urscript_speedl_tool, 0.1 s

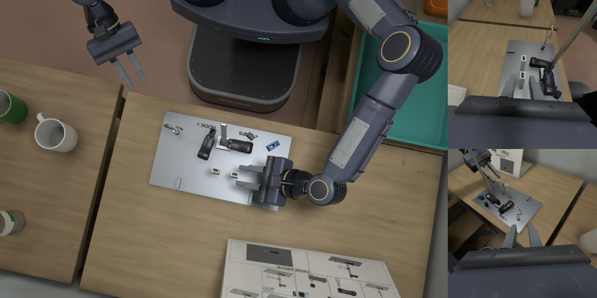R -212 916 281, 36 64 -68, -88 0 -47, 24. L 45 999 57, -77 61 16, 21 0 98, 28. Base. Camera 1104, 0 99 12, 100 0 0

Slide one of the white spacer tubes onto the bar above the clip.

speedl(in_tool([0.000, 0.000, 0.000, 0.00, 0.00, 0.00]), a=5) # right
rq_move(200) # right
speedl(in_tool([-0.024, 0.001, 0.040, 0.00, 0.00, 0.00]), a=5) # left
rq_move(190) # left
set_base([0.000, 0.000, 0.00])
